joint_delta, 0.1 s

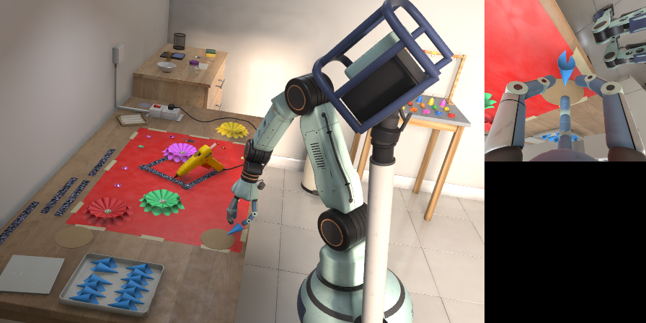R joints 46 16 126 35 37 170, 275 -234 804, 13 16 -98, -43 90 9, 37, tips 0 -26 147, 23 13 147, -23 13 147. Torso joints 158. Base. Camera 218 1137 1722, 4 -89 -45, -99 -11 13

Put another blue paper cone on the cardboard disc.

R475477496487509440476t500513500i490493500m510494500
